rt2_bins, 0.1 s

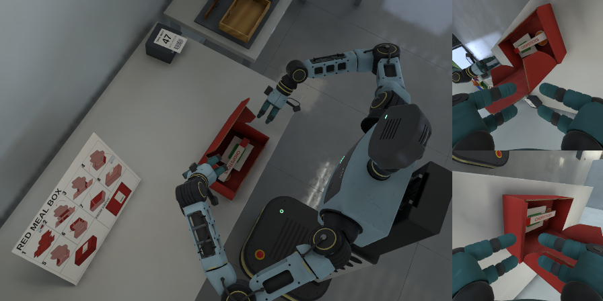R 410 -170 125, 14 68 -72, -7 73 68, 27, tips 19 -22 109, 19 21 109, -19 22 109, -19 -22 109. L 477 137 262, 8 -67 -74, 54 65 -54, 28, tips 19 22 109, 19 -22 109, -19 -22 109, -19 22 109. Base. Camera 327 604 1594, 9 -38 -92, -87 -47 11

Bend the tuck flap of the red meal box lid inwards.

0 127 134 123 105 127 126 186 128 127 128 128 128 128 128 129 128 128 128 128 125 122 135 145 112 117 183 128 128 128 128 128 128 128 127 128 128 129 128 128 128 128
